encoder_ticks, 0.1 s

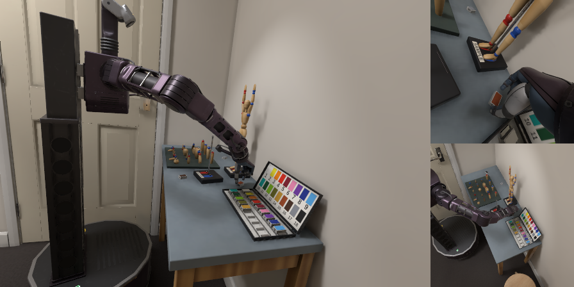R joints 77 70 -110 77 114 -22 -31, 506 -404 27, 1 0 -100, 94 34 1, 25, tips 13 13 104, 13 65 105, 5 37 62, -8 34 55, -18 33 50. Torso joints 593. Base. Camera -20 -992 345, 53 82 -22, 85 -52 12
2922,2846,798,2921,3350,1797,1699,25,13,13,104,13,65,105,5,37,62,-8,34,55,-18,33,50,593,0,0,2048

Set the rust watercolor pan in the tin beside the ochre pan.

2904,2840,808,2907,3368,1801,1678,22,13,18,104,13,61,105,5,37,62,-8,34,55,-17,32,49,592,0,0,2048
